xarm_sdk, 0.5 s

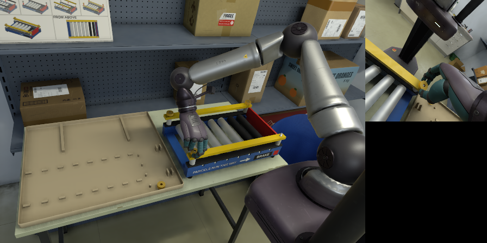R 381 188 129, 0 1 -100, -100 -9 0, 19, tips 17 30 124, 24 65 126, 6 62 125, -10 43 56, -22 41 51. Base. Camera -156 539 710, 71 -38 -59, -39 -91 13
arm.set_servo_cartesian([381.1, 187.7, 128.7, -179.8, 0.6, -84.6])
arm.set_gripper_position(166)
arm.move_thumb(17.0, 29.8, 124.3)
arm.move_index(24.3, 64.8, 125.8)
arm.move_middle(6.4, 62.4, 125.3)
arm.move_ring(-10.1, 43.4, 55.7)
arm.move_little(-21.8, 41.5, 50.6)
base.move(0.0, 0.0, 0.0)

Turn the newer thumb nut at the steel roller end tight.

arm.set_servo_cartesian([382.5, 186.2, 129.2, -180.2, 0.1, -46.5])
arm.set_gripper_position(300)
arm.move_thumb(16.4, 22.1, 124.0)
arm.move_index(23.7, 72.9, 125.3)
arm.move_middle(6.3, 71.7, 124.8)
arm.move_ring(-10.1, 41.9, 58.2)
arm.move_little(-21.8, 41.0, 52.6)
base.move(0.0, 0.1, 0.0)
